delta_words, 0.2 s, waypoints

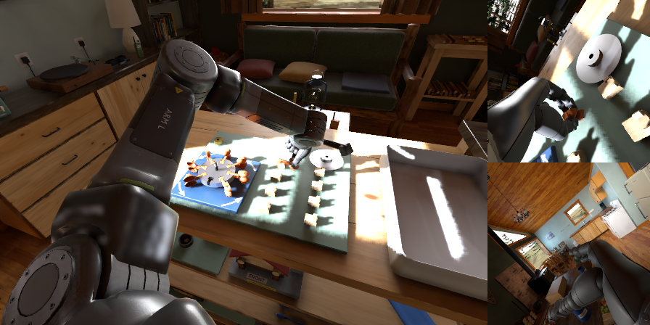R 493 -67 -124, 73 9 68, 68 -23 -70, 96, tips 15 -12 123, 21 106 124, 4 106 125, -13 107 122, -28 104 102. L 145 487 583, -25 96 11, -37 0 -93, 9, tips 15 -33 124, 24 -57 126, 6 -58 125, -10 -40 65, -21 -39 59. Base. Head 49 38. Camera 533, -3 64 77, 100 4 0

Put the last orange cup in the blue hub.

R right 0 L up 1 close 9t502481493i498509497m499508496r500500498l501500498 E500500
